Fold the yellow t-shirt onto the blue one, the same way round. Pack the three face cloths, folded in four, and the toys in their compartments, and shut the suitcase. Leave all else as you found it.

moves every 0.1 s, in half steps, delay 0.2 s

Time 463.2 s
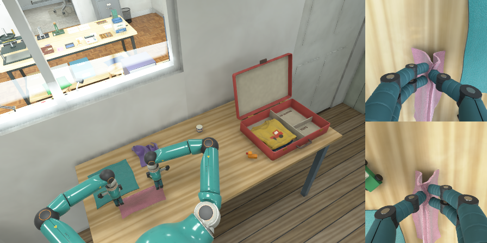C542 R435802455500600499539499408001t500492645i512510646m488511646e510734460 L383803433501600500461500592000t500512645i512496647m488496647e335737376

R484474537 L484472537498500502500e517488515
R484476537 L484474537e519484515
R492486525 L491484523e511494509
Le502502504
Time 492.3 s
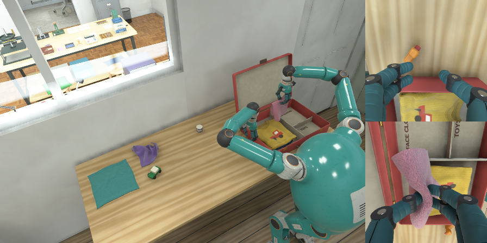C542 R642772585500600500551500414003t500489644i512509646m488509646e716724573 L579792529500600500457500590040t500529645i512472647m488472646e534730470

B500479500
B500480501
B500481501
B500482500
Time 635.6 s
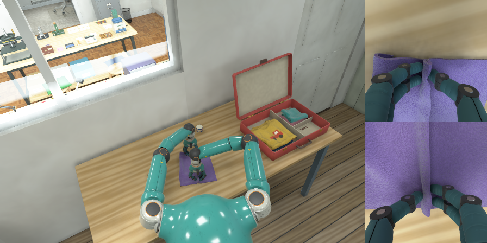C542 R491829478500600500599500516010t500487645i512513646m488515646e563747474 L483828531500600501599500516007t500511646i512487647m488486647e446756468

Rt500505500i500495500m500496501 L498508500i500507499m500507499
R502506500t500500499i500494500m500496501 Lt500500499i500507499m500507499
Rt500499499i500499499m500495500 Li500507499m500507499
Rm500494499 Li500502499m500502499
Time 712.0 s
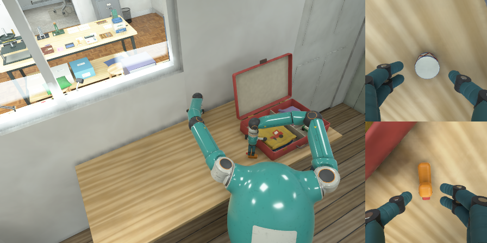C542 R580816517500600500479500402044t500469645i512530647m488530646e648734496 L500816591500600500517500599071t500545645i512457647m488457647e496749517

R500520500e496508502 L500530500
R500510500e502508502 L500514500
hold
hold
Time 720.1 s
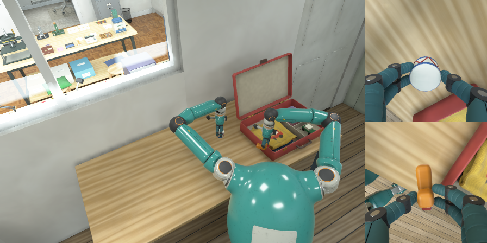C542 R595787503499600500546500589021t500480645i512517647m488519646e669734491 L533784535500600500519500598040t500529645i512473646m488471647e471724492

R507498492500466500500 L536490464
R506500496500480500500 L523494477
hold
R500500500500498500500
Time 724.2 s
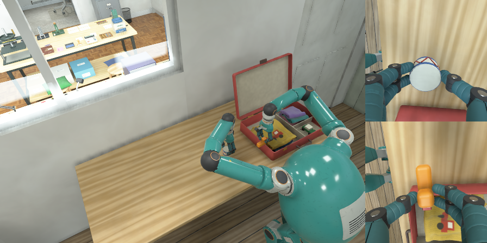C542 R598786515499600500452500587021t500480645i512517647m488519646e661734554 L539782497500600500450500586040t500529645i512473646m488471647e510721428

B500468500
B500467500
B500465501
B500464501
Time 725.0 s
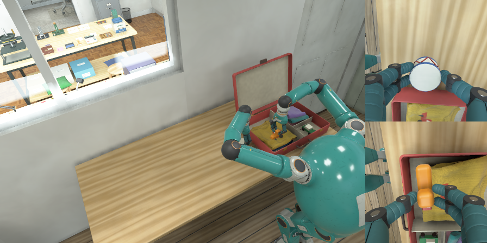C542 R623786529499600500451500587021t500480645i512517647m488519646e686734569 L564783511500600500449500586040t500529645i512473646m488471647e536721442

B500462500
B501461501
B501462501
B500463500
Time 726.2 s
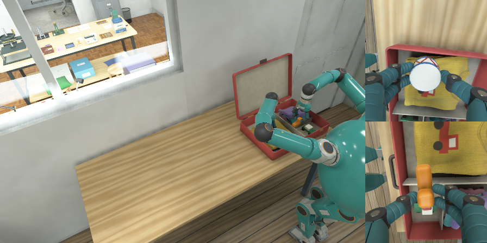C542 R664786553499600500451500587021t500480645i512517647m488519646e727734594 L605783535500600500449500586040t500529645i512473646m488471647e577721466

B500479500
B500481500
B501483500
B501486500
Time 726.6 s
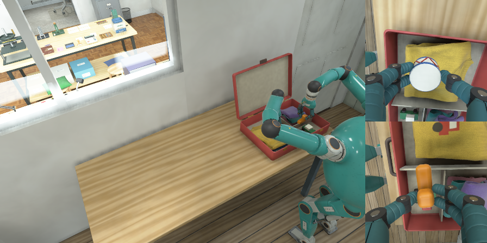C542 R673786559499600500451500587021t500480645i512517647m488519646e736734599 L615782540500600500449500586040t500529645i512473646m488471647e587721471

B500489500
B500492501
B500495501
hold
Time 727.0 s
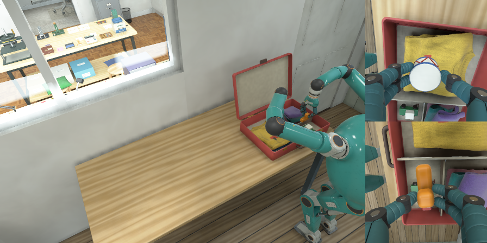C542 R679786563499600500451500587021t500480645i512517647m488519646e742734603 L620783544500600500449500586040t500529645i512473646m488471647e592721475

hold
hold
hold
hold
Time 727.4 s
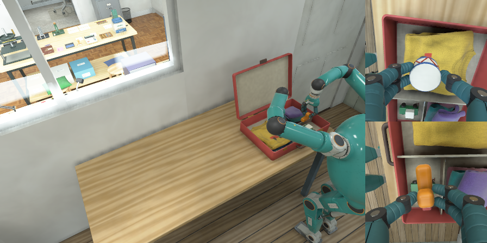C542 R680786563499600500450500587021t500480645i512517647m488519646e743734604 L621782544500600500449500586040t500529645i512473646m488471647e594721475

R504518498
R508536493500502500500
R510544493
R508544495500502500500
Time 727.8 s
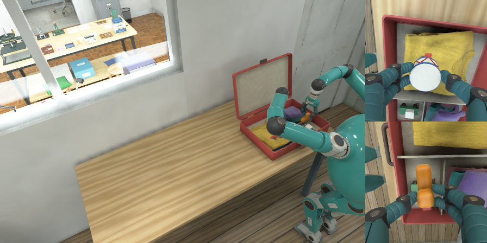C542 R680788563499600500450500587021t500480645i512517647m488519646e743735604 L621782544500600500449500586040t500529645i512473646m488471647e594721475

R504544498500504500500
R502542498
R502542500
R500544500
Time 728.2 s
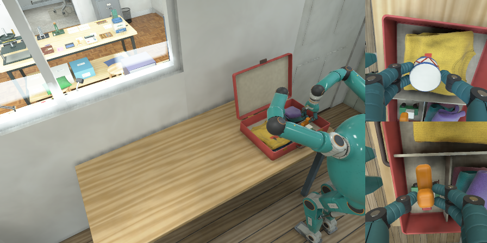C542 R682798562499600500452500588021t500480645i512517647m488519646e743740605 L621782544500600500449500586040t500529645i512473646m488471647e594721475

R500544500
R500540500
R500524500
Re498496498
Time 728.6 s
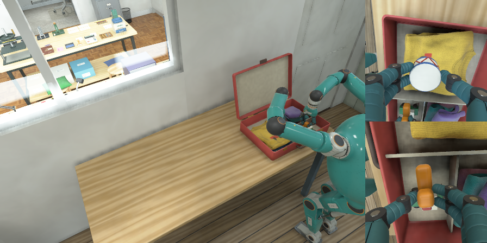C542 R682807561500600500453500588021t500480645i512517647m488519646e742746606 L621782544500600500449500586040t500529645i512473646m488471647e594721475

hold
hold
R498508500
R498516500
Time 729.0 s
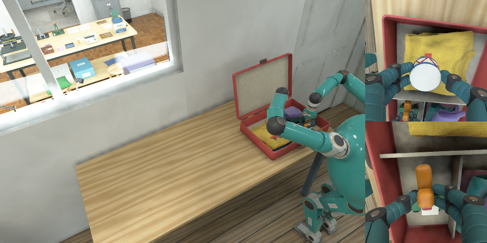C542 R682810561500600500453500588021t500480645i512517647m488519646e742747606 L621783544500600500449500586040t500529645i512473646m488471647e593721475

R498518498500500498500
R498518498
R498520498
R498518500
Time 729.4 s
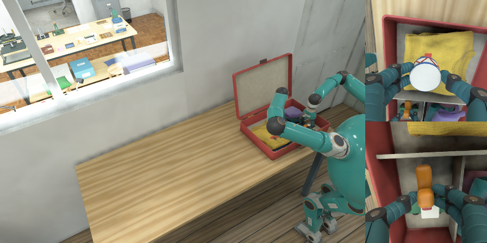C542 R682813561500600500453500588021t500480645i512517647m488519646e741748606 L621782544500600500449500586040t500529645i512473646m488471647e594721475

R498510500
hold
hold
hold
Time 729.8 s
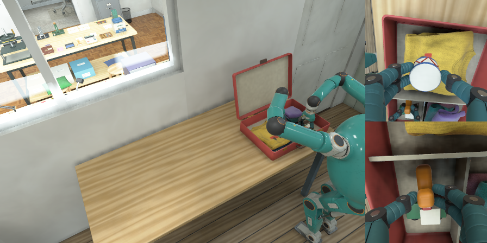C542 R681817561500600500453500588021t500480645i512517647m488519646e740750606 L621782544500600500449500586040t500529645i512473646m488471647e594721475

R500502500
R500504500
R500506500
R500506500
R500506500
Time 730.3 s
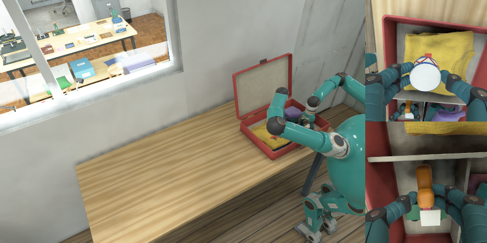C542 R681817561500600500453500588021t500480645i512517647m488519646e740751606 L621783544500600500449500586040t500529645i512473646m488471647e594721475

R500506500
R500506500
R500506500
R500508500t500511497m500490497
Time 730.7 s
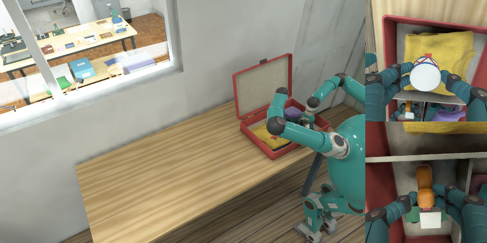C542 R681819561500600500453500588021t500480645i512517647m488519646e740752606 L621783544500600500449500586040t500529645i512473646m488471647e594721475

R500508500
R500506500
R500506500
R500506500
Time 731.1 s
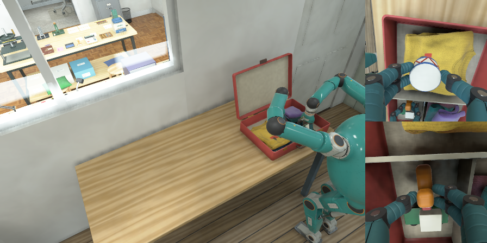C542 R681820561500600500453500588021t500479645i512517647m488518646e740753606 L621783544500600500449500586040t500529645i512473646m488471647e594721475

R500508500
R500500500
hold
hold
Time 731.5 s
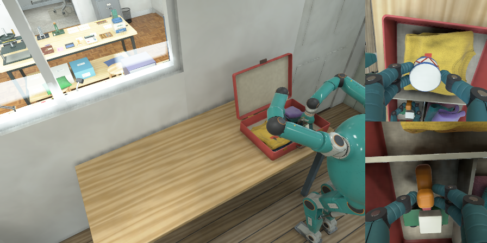C542 R681821561500600500453500588021t500479645i512517647m488518646e740753606 L621782544500600500449500586040t500529645i512473646m488471647e593721475

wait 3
R500500498t500507498i500495498m500495498
Rt500501500i500499500m500499500
Rt500499500i500501500m500501500
Rt500497500i500502500m500502500
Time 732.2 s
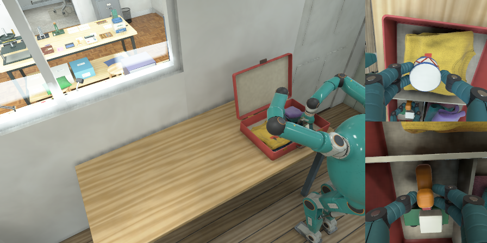C542 R681821561500600500453500588022t500479646i512518647m488518646e740753606 L621782544500600500449500586040t500529645i512473646m488471647e593721475

Rt500496500i500504500m500504500
Rt500495500i500507500m500505500
Rt500497500m500505500
hold
hold
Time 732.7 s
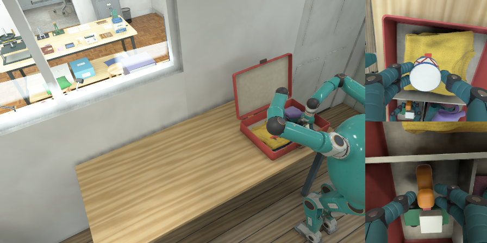C542 R681821561500600500453500588031t500474646i512522647m488522646e740753606 L621783544500600500449500586040t500529645i512473646m488471647e594721475

hold
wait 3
R500500500502500500500
hold
hold
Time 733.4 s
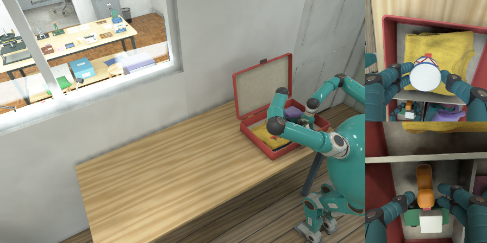C542 R681821561500600500453500588035t500473646i512526647m488526646e740753606 L621782544500600500449500586040t500529645i512473646m488471647e594721475

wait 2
R500480500
R500460500
R500454500
R500456500498502500500
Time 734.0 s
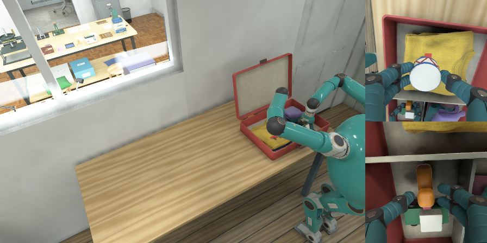C542 R681818561500600501453500588035t500473646i512526647m488526646e740751606 L621783544500600500449500586040t500529645i512473646m488471647e593721475

R500456500
R500454500
R500456500
R500458500
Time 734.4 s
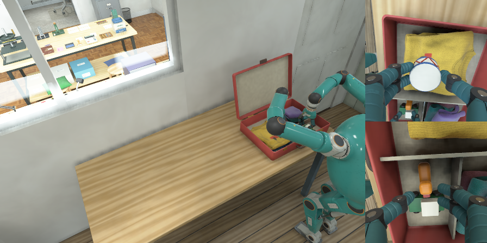C542 R681809561500600500453500589035t500473646i512526647m488526646e741747606 L621783544500600500449500586040t500529645i512473646m488471647e594721475

R502474500
hold
hold
hold
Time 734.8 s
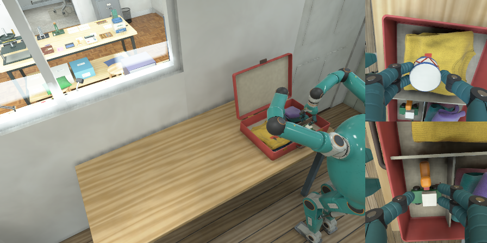C542 R681801561500600500453500588035t500473646i512526647m488526646e742742605 L621782544500600500449500586040t500529645i512473646m488471647e594721475

R515478513500514500500 L506498502500502500500
R530454526500528502500 L512498503
R536446530500532502500e552462505 L518498505500502500500
R536450528498532500500 L520500507500504500500
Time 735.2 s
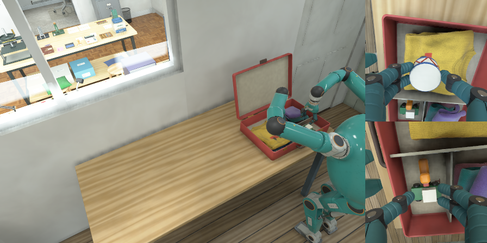C542 R684796564500600500463500593035t500473646i512526647m488526646e746739606 L622782545500600500449500586040t500529645i512473646m488471647e594721476

R534454528498534500500 L520500507500504500500
R534460530500534500500 L523500509
R534468530500532498500 L527500510500502500500
R536474528500530498500 L529500510500504500500
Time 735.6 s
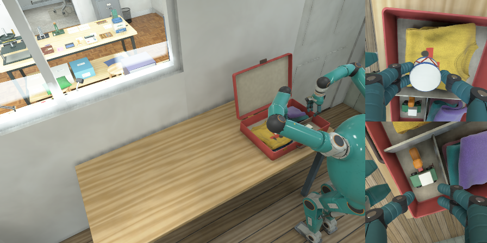C542 R692786570499600500488500599035t500473646i512526647m488526646e758733607 L627782546500600500451500587040t500529645i512473646m488471647e595720479

R536480528500526500500 L533500510
R536484530500524500500 L539500514
R536486530500522500500 L545500515
R536486530500522500500e548490493 L551502517e518482537
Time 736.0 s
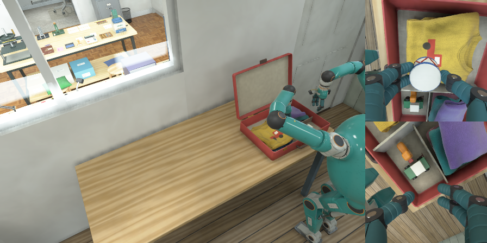C542 R699781576499600500507500600035t500473646i512526647m488526646e766731606 L633782548500600500453500588040t500529645i512473646m488471647e596719483

R536486528500522500500 L555502518e523480541
R536488528500522500500 L559502520e525484546
R536490530500522498500 L562504522e529486550
R536490530500522498500 L566504524
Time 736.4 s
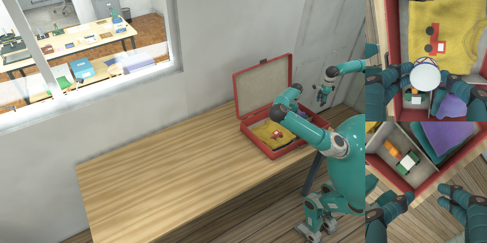C542 R707778582499600500524500597035t500473646i512526647m488526646e777730605 L645783552500600500453500588040t500529645i512473646m488471647e600715492

R536492528500522500500 L568504524
R538492528500522500500 L570504526
R538492530500524500500 L570506526
R534494528500522500500 L566506524
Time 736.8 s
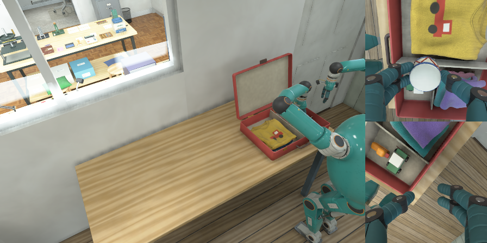C542 R715776589500600500540500592035t500473646i512526647m488526646e786730603 L660784558500600500453500588040t500529645i512473646m488471647e607713504

R534494528500522500500 L566506522e545490545
R534494526500522500500 L564506522e549490543
R534496526500522500500 L560506522
R534496526500522500500 L558508522
